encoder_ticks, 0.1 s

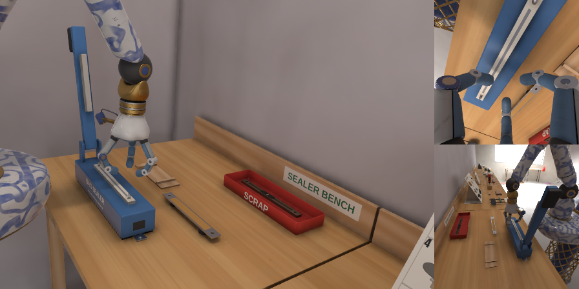R joints 20 24 21 127 -14 34 12, 400 -9 98, -6 0 -100, 100 0 -6, 48, tips 0 -32 132, 28 16 133, -28 16 133. Torso joints 575. Base. Camera 57 -813 490, 57 75 -33, 81 -57 9
2274,2323,2283,3498,1883,2439,2183,48,0,-32,132,28,16,133,-28,16,133,575,0,0,2048

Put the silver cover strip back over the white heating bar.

2304,2372,2263,3425,1867,2451,2137,47,0,-32,132,27,16,133,-27,15,133,575,0,0,2048
